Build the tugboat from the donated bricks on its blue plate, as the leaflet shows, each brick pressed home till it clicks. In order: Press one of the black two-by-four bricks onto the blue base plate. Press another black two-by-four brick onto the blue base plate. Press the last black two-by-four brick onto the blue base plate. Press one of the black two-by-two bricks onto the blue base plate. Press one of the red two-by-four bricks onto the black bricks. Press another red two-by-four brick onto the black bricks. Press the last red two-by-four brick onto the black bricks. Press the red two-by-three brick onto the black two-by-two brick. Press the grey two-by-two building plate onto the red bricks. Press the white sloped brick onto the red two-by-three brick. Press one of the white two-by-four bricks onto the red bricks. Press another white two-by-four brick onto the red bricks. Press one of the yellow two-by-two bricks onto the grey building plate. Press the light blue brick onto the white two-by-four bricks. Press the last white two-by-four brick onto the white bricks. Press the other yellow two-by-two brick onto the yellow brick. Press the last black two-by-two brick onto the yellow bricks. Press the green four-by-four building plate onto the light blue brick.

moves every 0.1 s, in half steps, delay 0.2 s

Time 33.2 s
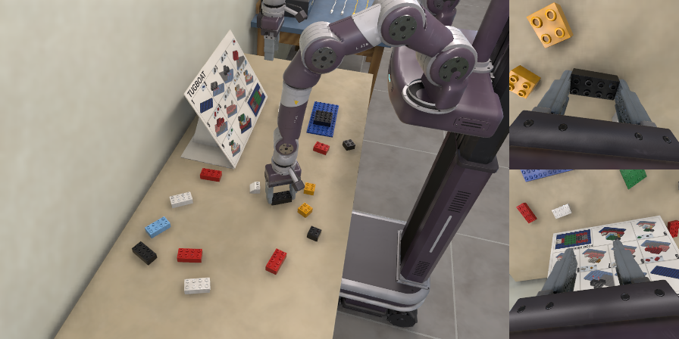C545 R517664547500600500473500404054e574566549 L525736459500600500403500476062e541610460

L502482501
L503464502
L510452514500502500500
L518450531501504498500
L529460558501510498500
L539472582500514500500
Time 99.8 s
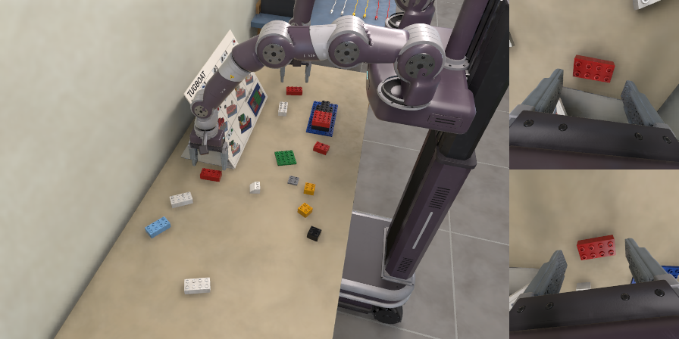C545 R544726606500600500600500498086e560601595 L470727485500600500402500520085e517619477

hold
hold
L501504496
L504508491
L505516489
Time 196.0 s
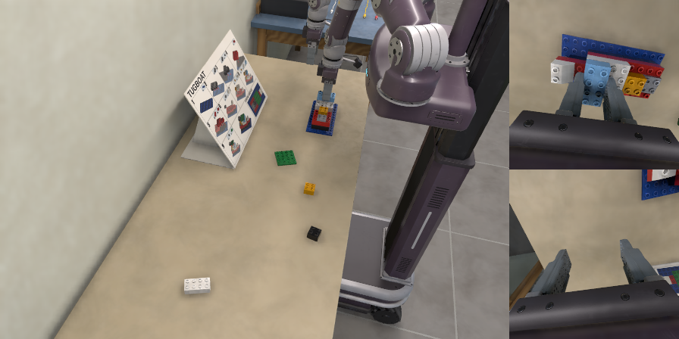C545 R561708618500600500473500404072e573583605 L572719570500600500475500403030e578600539

hold
L501510498
L501506498
L501502498
L501500498500500500510
hold
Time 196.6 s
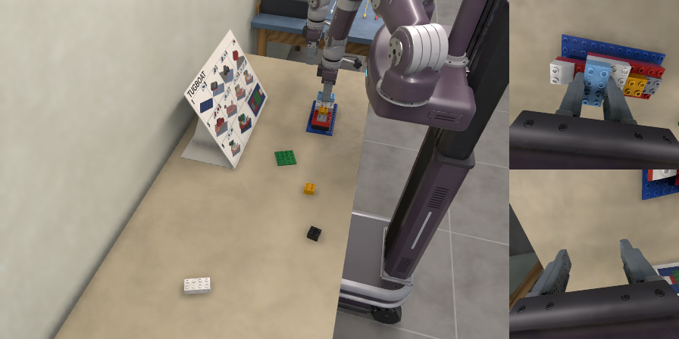C545 R561708618500600500473500404072e573583605 L572720570500600500475500403030e578600539

hold
hold
L501480496
L499464494
L490462475499504502500
L478468450499510502540
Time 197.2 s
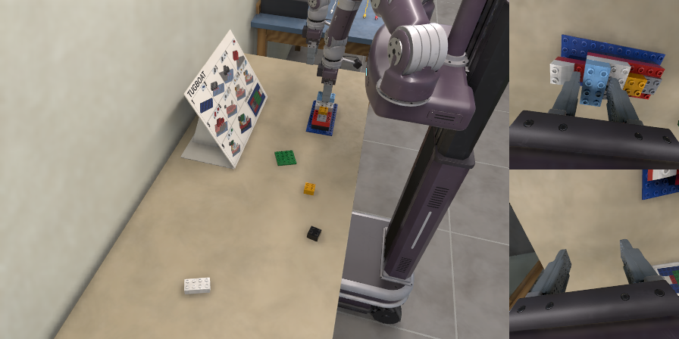C545 R561708618500600500473500404072e573583605 L572718570500600500475500403040e578599539

L467480423500514500540
L459490406500518500537
L455496398500520500500
L456500396500520500500
L456502396498520499500
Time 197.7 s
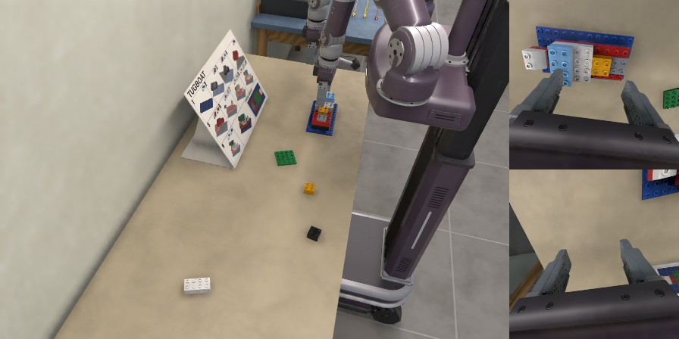C545 R561708618500600499473499404072e573583605 L563711553500600501464500407086e569587531

L456502396498520499500
Re501500498 L456504396500520500500e430498461
L456504396500520500500
L455504398500520500500
L456506396499520502500
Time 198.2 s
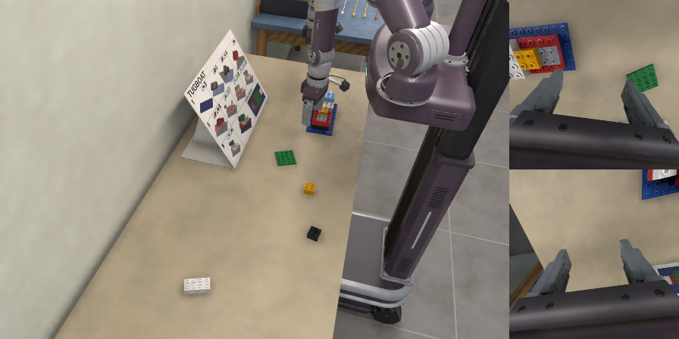C545 R561708618500600499473499404072e573583605 L552712528500600501448501414086e555585523

L456504396499520502500
L456504396499520502500
L455504398499520502500
L455506398497520501500
L455506398497520501500
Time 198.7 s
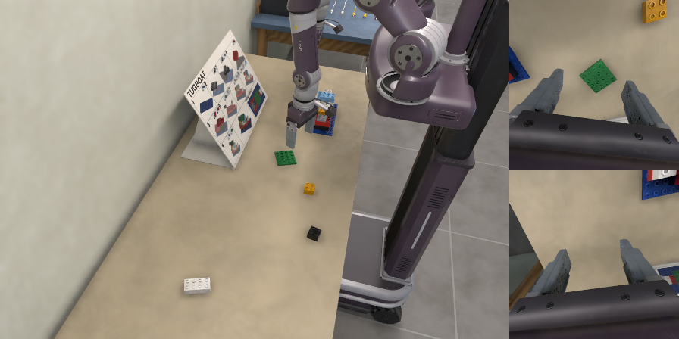C545 R561708618500600500473499404072e573583605 L540713500501600501433501426086e536587501

L453506397499520502500
L453506397498520503500
L453506397498520503500
L452506399499520502500
L454506400497520501500
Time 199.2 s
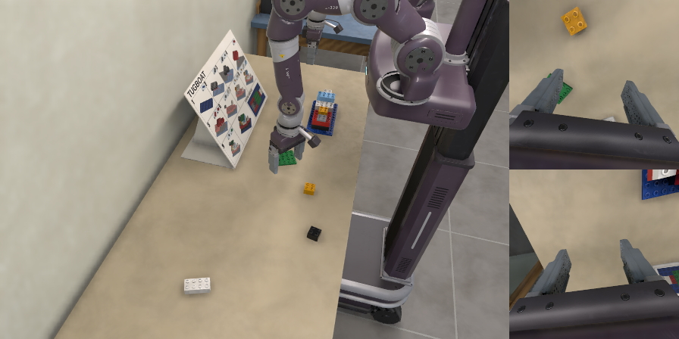C545 R561708618500600500473500404072e573583605 L527715473500600501420501440086e525588472

L452506399497520501500
L452506399499520502500
L454508400500520500500
L450508398502520501500
L451508396499520502500
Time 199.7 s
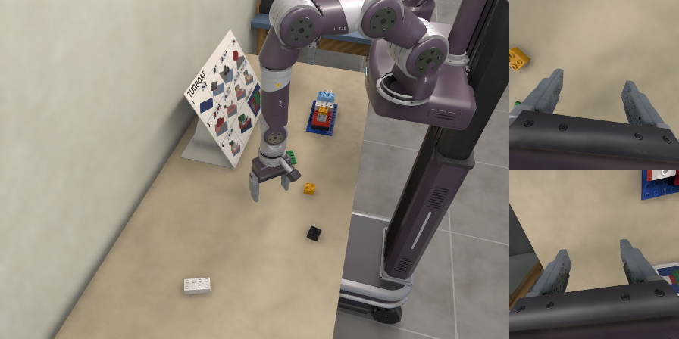C545 R561708618500600500473500404072e573583605 L515717445500600500410500456086e524591447

L454508395499520502500
L454510395499520502500
L453512397499520502500
L454514400497520501500
L456516406497518501500
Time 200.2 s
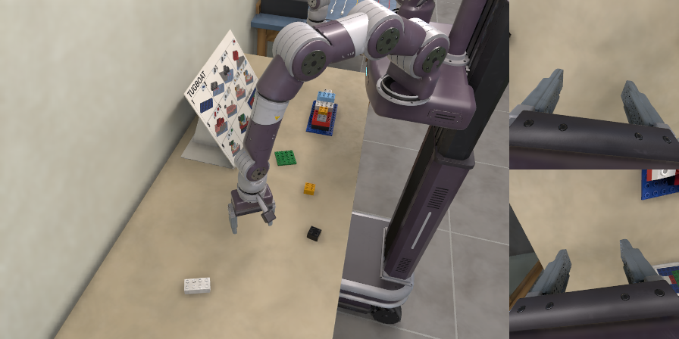C545 R561708618500600500473500404072e573583605 L502720418500600501403501474086e527598429

L462516420498516503500
L471516438498512503500
L483516460
L491514477497504501500
L497508491
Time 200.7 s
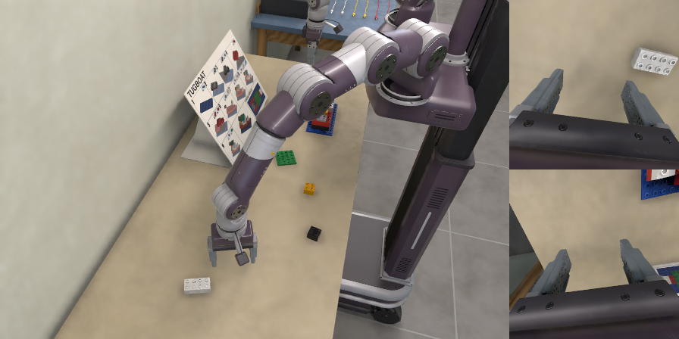C545 R561708617500600500473500404072e573583605 L492724395500600501401501490086e529614420

hold
hold
hold
hold
hold
